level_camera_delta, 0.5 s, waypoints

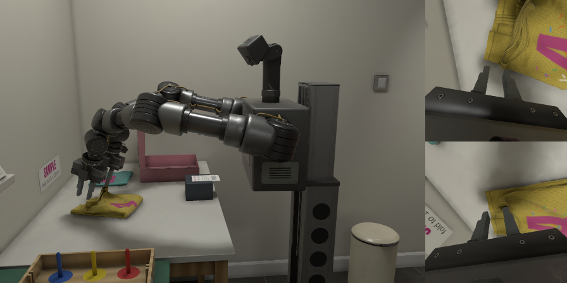R -439 450 1348, -33 94 -3, 94 32 -14, 29. L -461 449 1208, -31 94 12, 94 32 -14, 28. Base. Camera 534, 0 21 98, 100 0 0

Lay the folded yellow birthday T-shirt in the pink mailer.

R607461484496500469500 L608462484495500469500 B500500500
